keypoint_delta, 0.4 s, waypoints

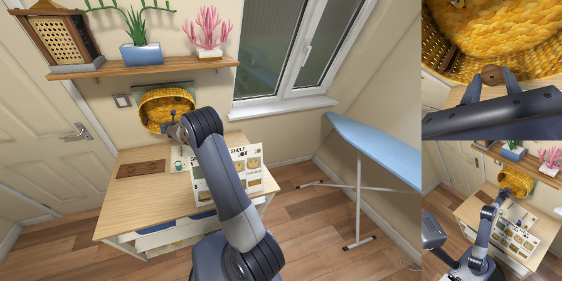R -266 518 706, -43 41 81, 90 9 43, 41. Base. Head -14 43. Camera 810, 0 68 73, 100 0 0

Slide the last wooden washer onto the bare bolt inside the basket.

R448467494527428540514417523 B500500500 E499500
